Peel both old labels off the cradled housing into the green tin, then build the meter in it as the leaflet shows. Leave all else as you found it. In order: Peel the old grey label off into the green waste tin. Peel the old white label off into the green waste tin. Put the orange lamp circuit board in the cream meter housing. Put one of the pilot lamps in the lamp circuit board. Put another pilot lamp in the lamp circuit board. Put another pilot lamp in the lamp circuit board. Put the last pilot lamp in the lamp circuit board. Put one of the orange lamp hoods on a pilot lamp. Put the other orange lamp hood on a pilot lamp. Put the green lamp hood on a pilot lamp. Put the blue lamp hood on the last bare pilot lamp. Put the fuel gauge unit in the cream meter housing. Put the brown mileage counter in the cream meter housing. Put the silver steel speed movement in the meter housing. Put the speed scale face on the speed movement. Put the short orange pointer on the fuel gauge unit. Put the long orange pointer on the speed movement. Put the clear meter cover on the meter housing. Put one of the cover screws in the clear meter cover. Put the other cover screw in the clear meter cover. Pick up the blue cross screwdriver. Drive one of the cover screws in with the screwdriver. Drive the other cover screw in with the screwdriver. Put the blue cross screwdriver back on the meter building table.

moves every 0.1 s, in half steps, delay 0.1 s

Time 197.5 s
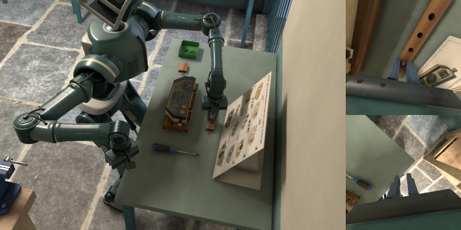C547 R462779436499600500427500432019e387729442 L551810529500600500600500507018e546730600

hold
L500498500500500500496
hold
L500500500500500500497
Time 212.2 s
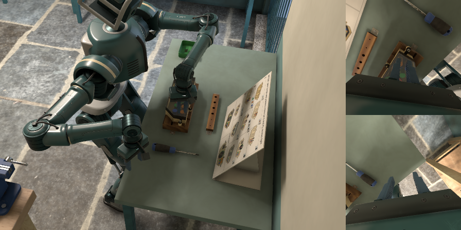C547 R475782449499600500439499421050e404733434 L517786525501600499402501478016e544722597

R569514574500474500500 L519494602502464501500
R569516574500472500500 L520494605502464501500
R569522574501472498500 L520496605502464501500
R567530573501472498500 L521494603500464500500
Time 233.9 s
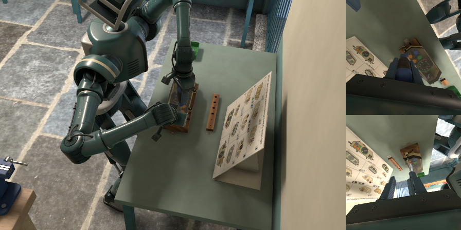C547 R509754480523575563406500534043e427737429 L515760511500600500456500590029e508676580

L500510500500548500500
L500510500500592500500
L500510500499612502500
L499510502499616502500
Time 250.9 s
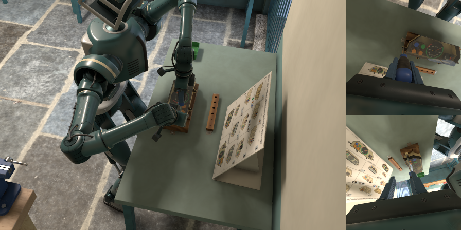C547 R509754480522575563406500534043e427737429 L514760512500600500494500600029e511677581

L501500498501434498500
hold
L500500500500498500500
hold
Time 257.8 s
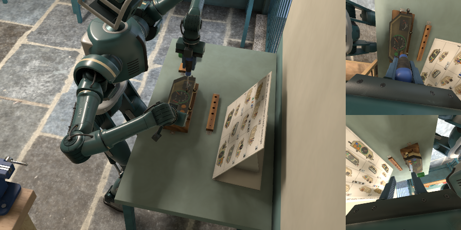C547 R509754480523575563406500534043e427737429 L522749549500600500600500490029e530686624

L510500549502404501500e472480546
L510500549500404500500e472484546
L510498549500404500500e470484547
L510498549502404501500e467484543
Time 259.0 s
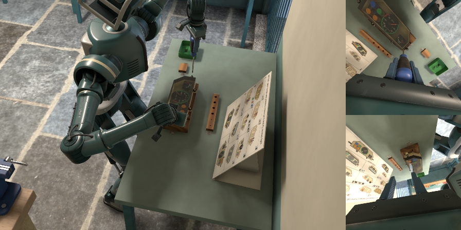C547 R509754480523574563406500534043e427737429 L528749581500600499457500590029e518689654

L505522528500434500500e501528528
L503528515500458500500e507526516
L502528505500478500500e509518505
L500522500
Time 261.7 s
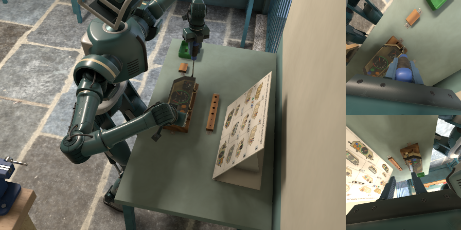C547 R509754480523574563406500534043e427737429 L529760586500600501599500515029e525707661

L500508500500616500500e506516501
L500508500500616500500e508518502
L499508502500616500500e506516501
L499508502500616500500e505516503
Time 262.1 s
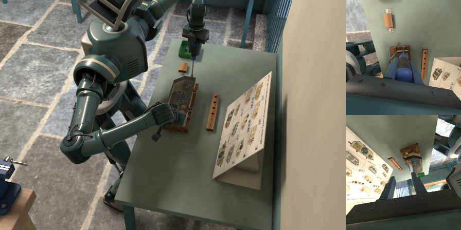C547 R509754480523574563406500534043e427737429 L529760586500600501582500442029e526709661

L500508500500616500500e506516501
L500508500500618500500e506516501
L502508501500618500500e505516503
L501508503500616500500e504516502
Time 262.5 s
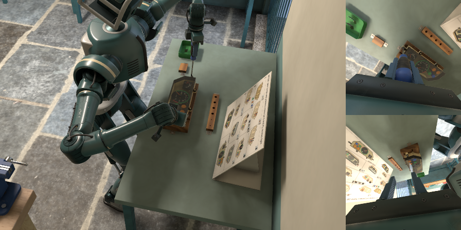C547 R509754480523574563406500534043e427737429 L529760586500600500497500400029e528713661

L502508501500616500500e504516505
L500508500501616498500e506516501
L500508500501616498500e505514503
L502508501500608500500e504514502
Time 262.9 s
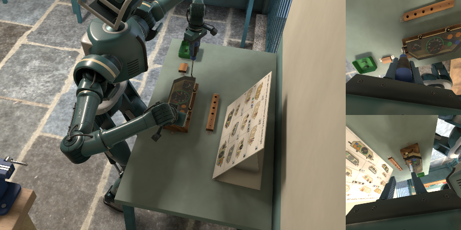C547 R509754480523574563406500534043e427737429 L529760586500600500429500430029e529715661

L502508501500568500500e502510501
L500508500500526500500
L500508500
hold
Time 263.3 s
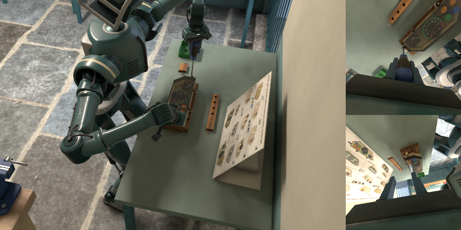C547 R509754480523574563406500534043e427737429 L529760586500600500407500464029e529716661

hold
L500498500500494500500
L500490500500480500500
L502488501500444500500
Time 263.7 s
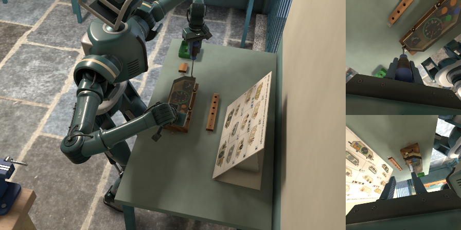C547 R509754480522575563406500534043e427737429 L529759586500600500409500458029e529716660

L500494500500408500500e495486502
L500498500500390500500
L500498500500386500500
L500500500500388500500e495486502
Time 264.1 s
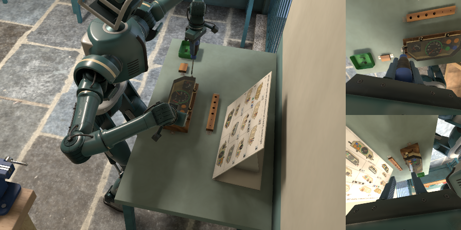C547 R509754480523575563406500534043e427737429 L529758586500600500465500406029e528714661

L500500500500388500500
L500500500500386500500
L499500502500386500500e492486502
L499500502500388500500
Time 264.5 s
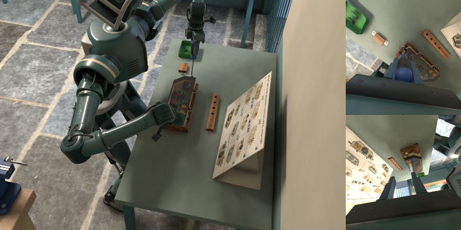C547 R509754480522575563406500534043e427737429 L529758587500600501548501412029e527711661

L500500500498386499500
L500500500500386500500e493484501
L500498500499386502500
L500498500500386500500
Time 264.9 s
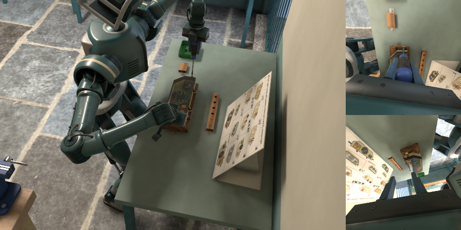C547 R509754480523575563406500534043e427737429 L529758587500600500598500480029e525708661

L500500500500386500500e492486502
L500500500500388500500
L498500499500388500500
L500500500500386500500e490482501
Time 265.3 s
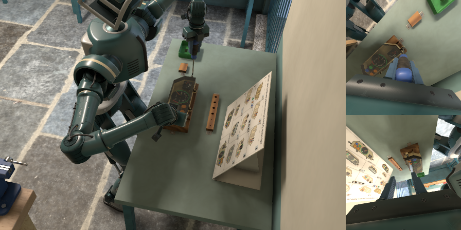C547 R509754480523575563406500534043e427737429 L529758587499600500585500553029e524706661

L500500500500386500500
L498500499500386500500
L498500499500388500500e489482499
L500498500500386500500
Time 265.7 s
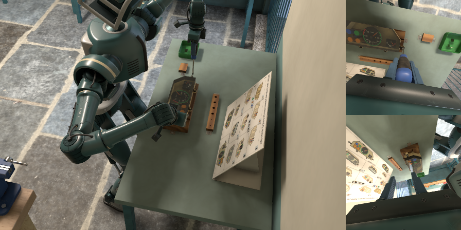C547 R509754480522575563406500534043e427737429 L529758586500600500504500600029e521701661

L500498500500394500500
L500500500500434500500
hold
hold
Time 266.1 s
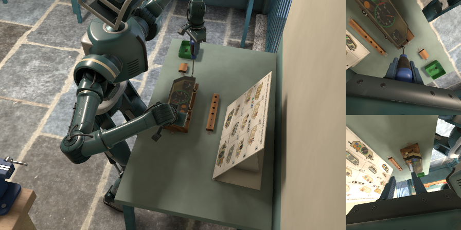C547 R509754480523575563406500534043e427737429 L529758587500600500455500589029e520699661

L500500500500500500500
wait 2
L501502498
L501506498
L500510500
L500512500500508500500e500500500
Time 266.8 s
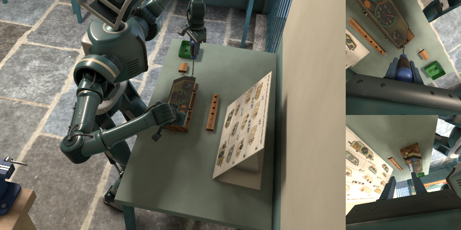C547 R509754480523575563406500534043e427737429 L529759586500600500455500589029e521700661

L500508500500548500500e502504501
L500506500500592500500e508514502
L502506501499612502500
L502506501499616502500
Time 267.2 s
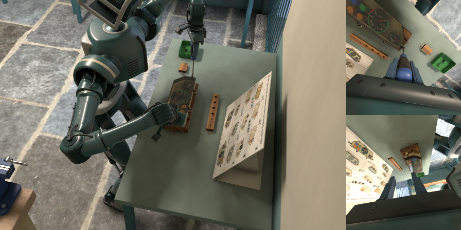C547 R509754480523574563406500534043e427737429 L529760586500600500489500599029e521701661

L500506500500616500500e509516500
L500506500500616500500
L500506500500616500500
L502506501499616502500e507516504
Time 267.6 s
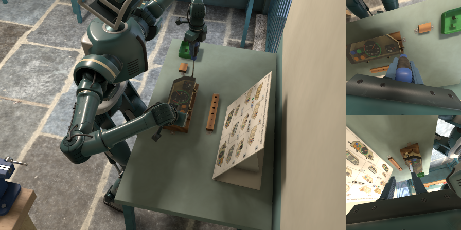C547 R509754480523575563406500534043e427737429 L529760586500600501577499564029e524705661

L502506501499616502500
L500506500500618500500
L498508499500616500500e506516501
L500508500499616502500e504512502
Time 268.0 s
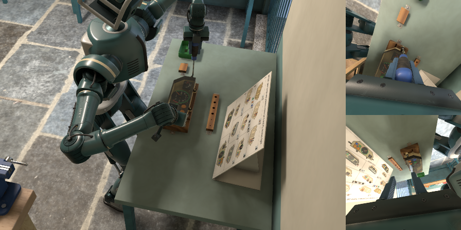C547 R509754480523575563406500534043e427737429 L529760586501600501598499482029e526708661

L498508499499618502500e504514500
L498508499501618503500e508518502
L498508499501616503500e508520502
L497508501501616503500e505518503
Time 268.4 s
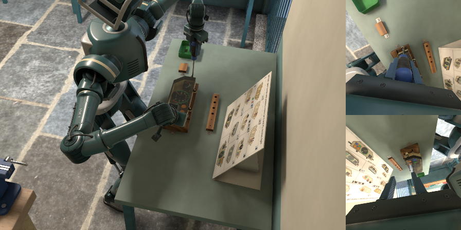C547 R509754480523575563406500534043e427737429 L529760586502600501549500413029e527711661

L497508501501618503500e505516503
L497508501501616503500e504514500
L497508501503616504500e507516499
L497508501503618504500e507516499
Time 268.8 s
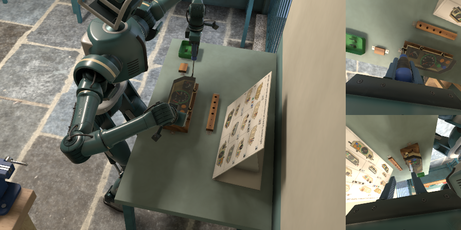C547 R509754480523574563406500534043e427737429 L529760586502600499465500406029e528714661

L496508503503618504500e505514498
L496508503504608502500e506514501
L498508504504568502500e505510498
hold
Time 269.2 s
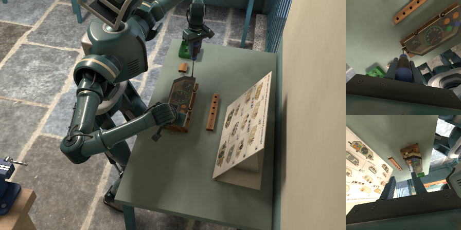C547 R509754480523574563406500534043e427737429 L529760586501600498408500461029e529716661

hold
hold
L498498504
L498488504
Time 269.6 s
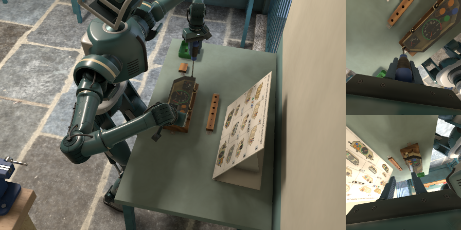C547 R509754480523574563406500534043e427737429 L529760586500600499406500465029e529716661

L500480500
L500480500500494500500
L500486500500454500500
L498494499500412500500e495486502
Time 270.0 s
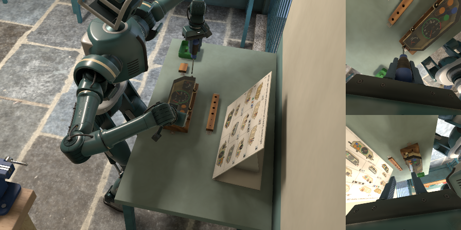C547 R509754480523575563406500534043e427737429 L529756586500600500409500459029e529714660

L498500499500396500500
L498500499500392500500
L499500497500390500500e494482499
L499500497500392500500
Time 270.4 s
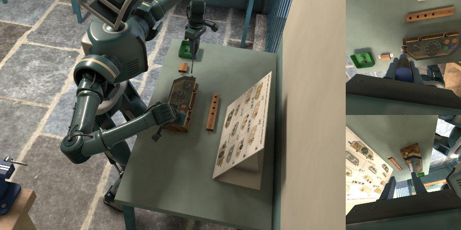C547 R509754480523575563406500534043e427737429 L529756586500600500455500411029e528712660

L499500497500392500500
L499500497500390500500e494482499
L500500496500390500500
L502498496498392499500
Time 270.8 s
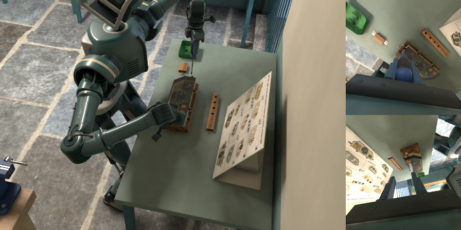C547 R509754480523575563406500534043e427737429 L529756585500600501546501411029e527707659

L503500499498392499500e492486502
L503500499499392502500
L501500498499392502500
L503500499500390500500e491484500
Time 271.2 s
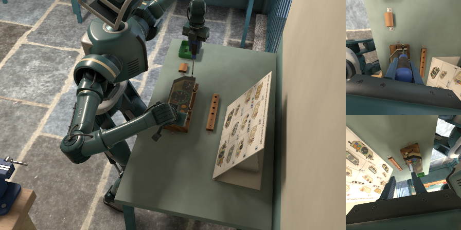C547 R509754480523575563406500534043e427737429 L529756585500600500596500473029e525705659

L502498501500392500500
L502498501500392500500e488482500
L502500501500390500500
L502500501500390500500
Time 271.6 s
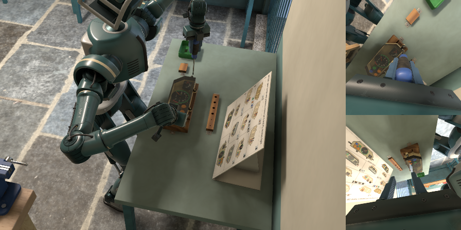C547 R509754480523575563406500534043e427737429 L530756585500600500585500553029e523701660

L501500503500392500500e487482499
L501500503500398500500
L502498501500436500500
hold
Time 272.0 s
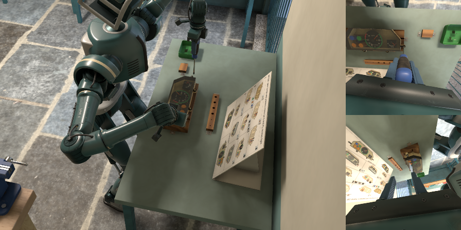C547 R509754480523575563406500534043e427737429 L530756585500600500524500597029e521698660

hold
L500500500500500500500
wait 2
R504500518
R508500539
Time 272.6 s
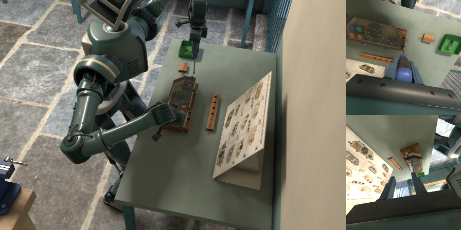C547 R509754481523575563406499534043e428737429 L530756585500600500520500598029e521698660

R514500567
R518500592
R520500605
R520500605
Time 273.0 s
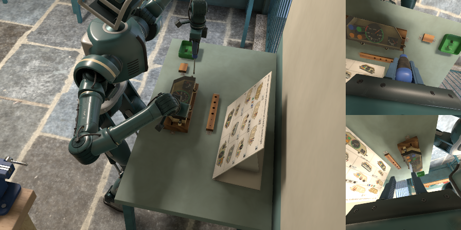C547 R513754497522575563406500534043e440738429 L530756585500600500520500598029e521698660

R520502605
R520500605
R520500605
R520500605
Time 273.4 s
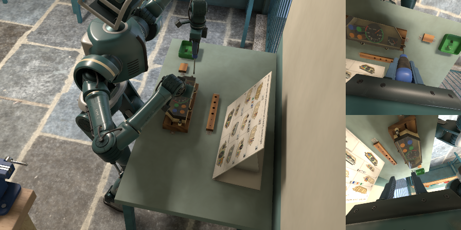C547 R517754521522575563406500534043e459739435 L530756585500600500520500598029e521698660

R520500605
R522498601
R520500593e575480550
R515500577
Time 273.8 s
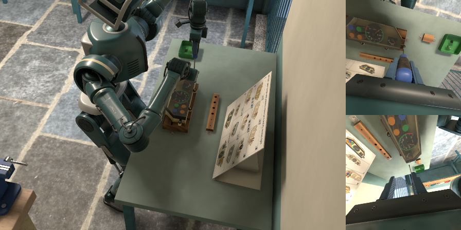C547 R521754541522575563406500534043e475737443 L530756585500600500520500598029e521698660

R510500553
R507500533
R504500514
hold
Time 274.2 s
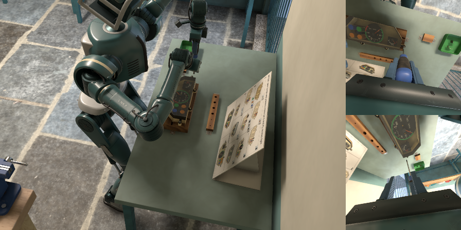C547 R523754554522575563406500534043e485734452 L530756585500600500520500598029e521698660

hold
hold
hold
R496498482 L495506504501500503500
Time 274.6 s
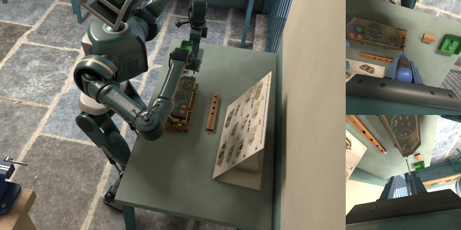C547 R523754554523574563406500534043e485734452 L530756585500600500520500598029e521698660

R493498459 L492510507500500504500
R486500431 L493508505
R481502410
R481500398
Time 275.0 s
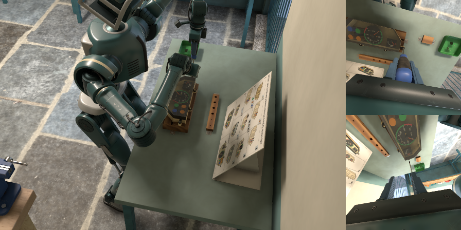C547 R521754540523574563406500534043e474737442 L529758586498600500520501598029e520700661

R480500395500500500500
R477500396
R477500396
R480500395
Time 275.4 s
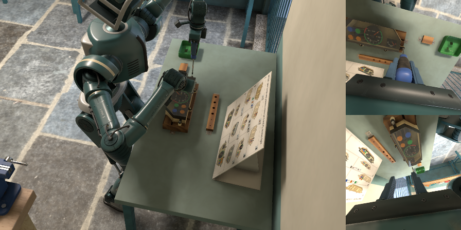C547 R516754517523574563406500534043e453739432 L529758586498600500520501598029e521700661

R480500395e413498480
R480500395e415490485
R481500398
R482500408
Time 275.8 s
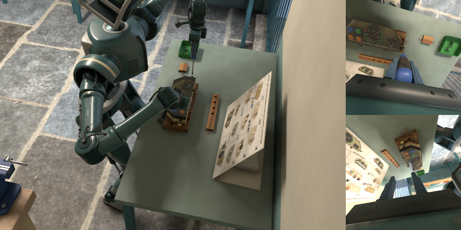C547 R512753494523574563406500535043e434738429 L529758586498600500521501598029e521699661

R484500421
R490498444 L500498500
R493500467500500500500
hold
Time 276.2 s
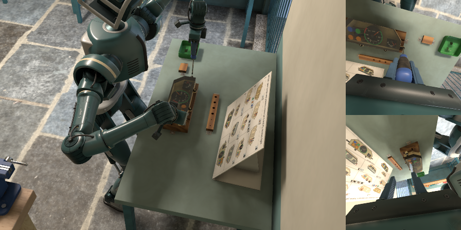C547 R509753481523574563406500534043e428738429 L529758586498600500520501598029e521699661

R500500496
hold
hold
L500504500
L500510500
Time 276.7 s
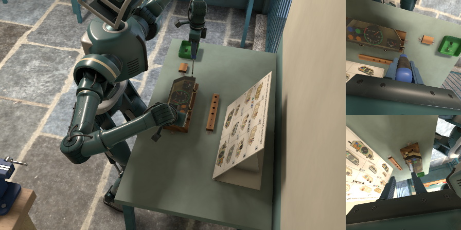C547 R509753480523574563406500534043e427737429 L529758586498600500520501598029e521699661

L500514500
L500516500500506500500
L500510500500544500500
L502504501500588500500
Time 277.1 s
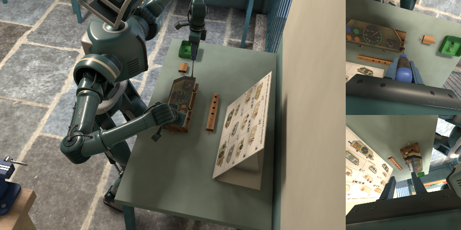C547 R509753480523574563406500534043e427737429 L529760586498600500527501596029e522700661

L502504501500606500500e507516499
L502504501500608500500
L502504501500610500500e507514499
L502504501500610500500
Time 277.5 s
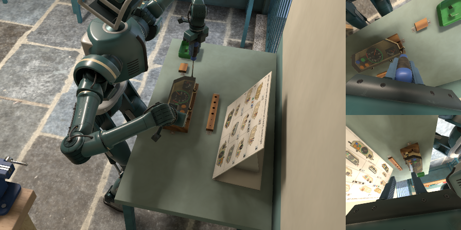C547 R509753480523574563406500534043e427738429 L529760586498600502587501549029e524704660

L502504501500610500500
L502504501500610500500e506512501
L500502500500610500500
L500502500501610498500
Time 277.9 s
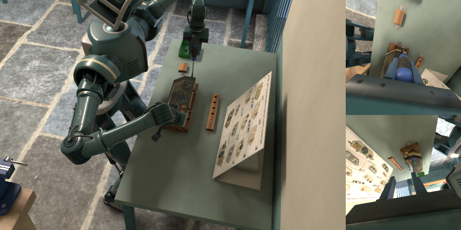C547 R509753480523574563406500534043e427738429 L529761586499600502598501479029e525706660

L502502501500608500500e504512505
L502502501500608500500
L500502500500608500500
L500502500501608498500e503512504
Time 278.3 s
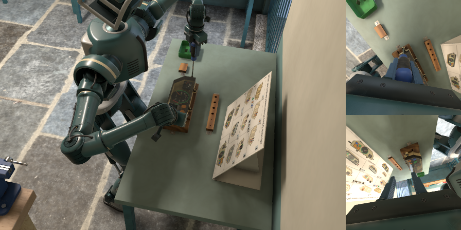C547 R509753480523574563406500534043e427738429 L529761586502600502541501409029e527710660

L500502500500608500500
L500502500500610500500
L501502498500608500500e503512504
L501502498500608500500
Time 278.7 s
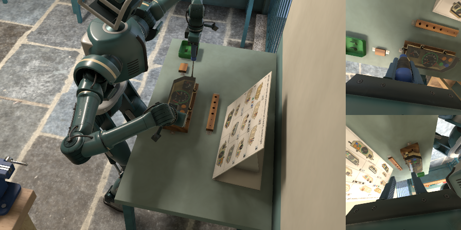C547 R509753480523574563406500534043e427738429 L529761586502600500470501405029e527712661

L500502500500608500500
L500502500498600499500e500510504
L500502500498562499500
L500502500500522500500
